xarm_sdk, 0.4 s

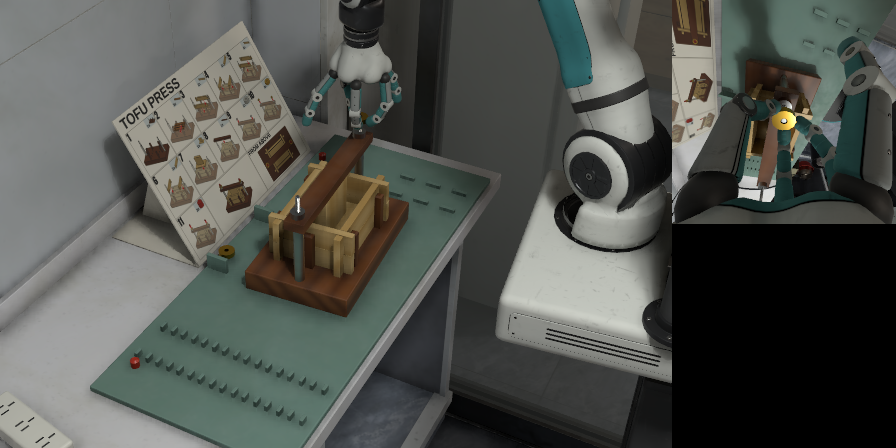R 521 -251 991, 0 -1 -100, -72 69 0, 24, tips 0 -20 146, 89 -29 145, 12 16 146, -12 16 146, -89 -29 145. Base. Camera 10 1234 1960, 28 -74 -61, -94 -35 0
arm.set_servo_cartesian([521.0, -250.9, 990.9, -179.8, -0.3, -133.9])
arm.set_gripper_position(129)
arm.move_thumb(0.0, -20.1, 146.4)
arm.move_index(88.8, -29.1, 144.6)
arm.move_middle(12.2, 15.8, 146.2)
arm.move_ring(-11.7, 16.2, 146.0)
arm.move_little(-89.0, -29.0, 145.0)
base.move(0.0, 0.0, 0.0)

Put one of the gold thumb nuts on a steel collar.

arm.set_servo_cartesian([521.0, -251.1, 977.3, -179.8, -0.3, -134.4])
arm.set_gripper_position(51)
arm.move_thumb(0.0, -7.1, 139.5)
arm.move_index(88.8, -29.2, 144.5)
arm.move_middle(5.6, 5.3, 140.2)
arm.move_ring(-5.7, 7.0, 140.2)
arm.move_little(-89.4, -29.1, 145.0)
base.move(-0.1, -0.2, 0.0)
